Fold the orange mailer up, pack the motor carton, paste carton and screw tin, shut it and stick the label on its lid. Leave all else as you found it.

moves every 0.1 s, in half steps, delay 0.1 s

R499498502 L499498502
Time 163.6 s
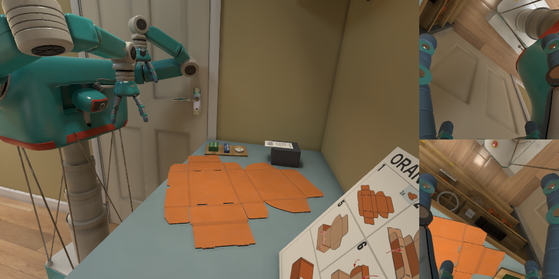C518 R427539436500600500537500593126t500427623i572500623m500572623r428500623e414480365 L424508492500600499463499407126t500573623i573500623m500427623r427500623e472491533

R499492502 L499492502
R497478500e505506497 L497480500e496478507
R497462500e507502495 L497464500e494458510
R499452502e506490500 L497450500e494448510
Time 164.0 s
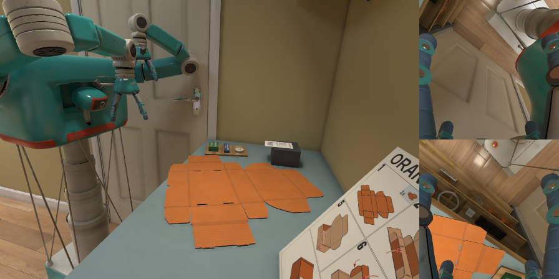C518 R427536436500600500537500593126t500427623i572500623m500572623r428500623e414480365 L424505492500600499463499407126t500573623i573500623m500427623r427500623e471489534

R499446502e503482500 L497446500e493448508
R500452500e502480501 L499452502e495454506
R498458499e502478501 L499458502e496460505
R497458500e502478501 L499458502e496458505
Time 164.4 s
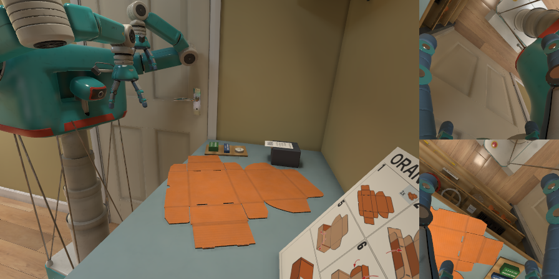C518 R427526436500600500537500593126t500427623i572500623m500572623r428500623e415477365 L424495492500600499463499407126t500573623i573500623m500427623r427500623e470478536

R499462502e502480501 L497462500e498460506
R499474502e504488501 L498474499e499470507
Re503502500
hold
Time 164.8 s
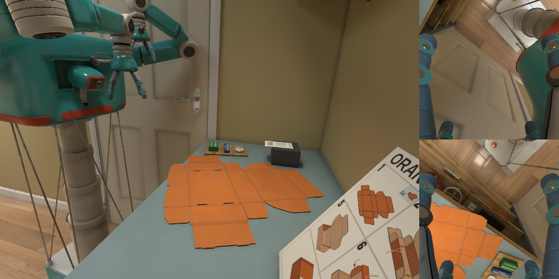C518 R427519436500600500537500593126t500427623i572500623m500572623r428500623e415472365 L424488492500600499463499407126t500573623i573500623m500427623r427500623e469470537

hold
hold
hold
B500500499
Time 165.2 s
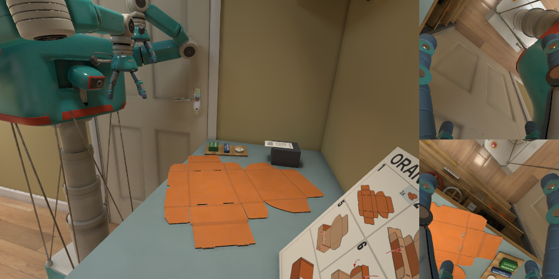C518 R427519436500600500537500593126t500427623i572500623m500572623r428500623e415473365 L424489492500600499463499407126t500573623i573500623m500427623r427500623e469470537

B500500494
B500500485
B500500473
B500499464
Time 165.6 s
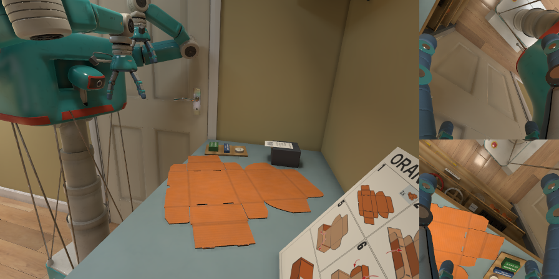C518 R427519434500600500540500592126t500427623i572500623m500572623r428500623e414473364 L425489490500600499460499408126t500573623i573500623m500427623r427500623e471470535

R498498499 B500498456
B500497449
B500495442
R497498500 B500494436
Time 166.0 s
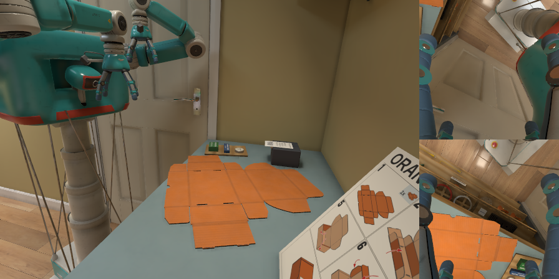C518 R423519426500600500552500585126t500427623i572500623m500572623r428500623e402473359 L429488482500600499448499415126t500573623i573500623m500427623r427500623e480470522

B500492432
L498498499 B500489428
B500487424
B501485419
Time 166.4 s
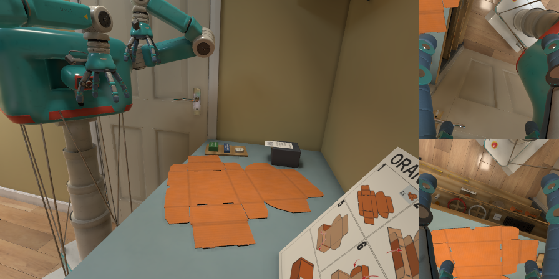C518 R416520416500600500569500573126t500427623i572500623m500572623r428500623e382473354 L433489469500600499431499427126t500573623i573500623m500427623r427500623e491470498

R498496499 B503483418
B503480422
B503478429
B503476433
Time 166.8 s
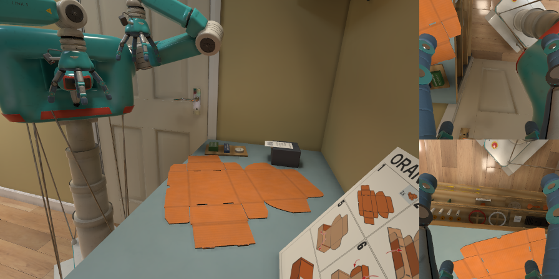C518 R404519404500600500585500553126t500427623i572500623m500572623r428500623e356473353 L435489451500600500415499447126t500573623i573500623m500427623r427500623e498470465

B503473440
B503471445
B502469448
B502467458
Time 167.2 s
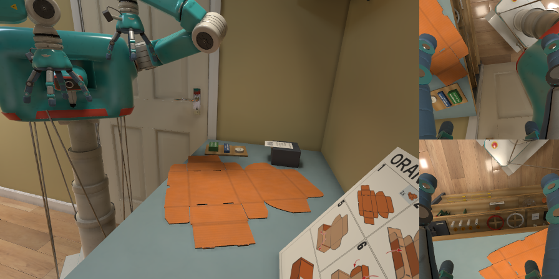C518 R393519396500600500594500534126t500427623i572500623m500572623r428500623e335473357 L433488436499600500406499466126t500573623i573500623m500427623r427500623e498470435

R500498503 B501465464
B500463474
B500462480
B499461483
